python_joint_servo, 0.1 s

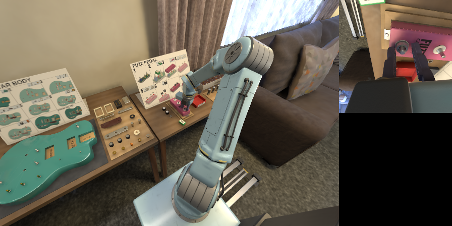R joints 65 37 42 113 -49 50 -125, 439 -260 868, 0 0 -100, 94 34 0, 26. Torso joints 459. Camera 7 142 1446, 58 -37 -73, -54 -84 0
arm.servo_j([1.134, 0.653, 0.732, 1.980, -0.863, 0.881, -2.175])
arm.gripper.move(0.026)
torso.move(0.459)

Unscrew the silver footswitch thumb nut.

arm.servo_j([1.110, 0.632, 0.691, 1.994, -0.818, 0.853, -2.006])
